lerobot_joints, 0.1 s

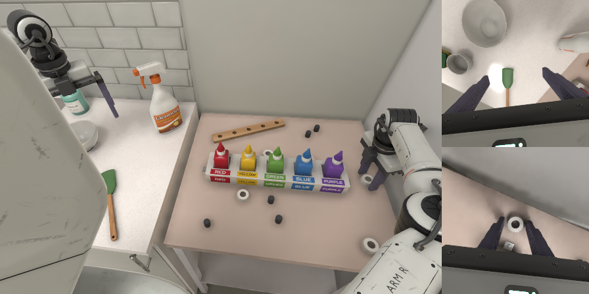R joints 89 50 -106 40 -85 76 -113, 560 -573 878, 3 -14 -99, -97 -24 0, 52. L joints 110 38 -93 73 -78 104 -104, 537 261 1098, 0 0 -100, 64 -77 0, 128. Torso joints 370. Base. Camera 98 -192 1538, 64 12 -76, 12 -99 -6
{"right_j1.pos": 89.3, "right_j2.pos": 49.7, "right_j3.pos": -106.0, "right_j4.pos": 40.3, "right_j5.pos": -85.1, "right_j6.pos": 75.9, "right_j7.pos": -112.7, "right_grip.pos": 41, "left_j1.pos": 110.0, "left_j2.pos": 38.1, "left_j3.pos": -92.8, "left_j4.pos": 73.2, "left_j5.pos": -77.6, "left_j6.pos": 103.7, "left_j7.pos": -103.7, "left_grip.pos": 100, "t1.pos": 370.2, "forward.pos": 0.0, "left.pos": 0.0, "turn_left.pos": 0.0}

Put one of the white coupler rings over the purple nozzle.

{"right_j1.pos": 89.3, "right_j2.pos": 49.7, "right_j3.pos": -106.0, "right_j4.pos": 40.3, "right_j5.pos": -85.1, "right_j6.pos": 76.0, "right_j7.pos": -112.7, "right_grip.pos": 21, "left_j1.pos": 110.0, "left_j2.pos": 38.1, "left_j3.pos": -92.8, "left_j4.pos": 73.2, "left_j5.pos": -77.6, "left_j6.pos": 103.7, "left_j7.pos": -103.7, "left_grip.pos": 100, "t1.pos": 370.1, "forward.pos": -0.2, "left.pos": 0.0, "turn_left.pos": 0.0}
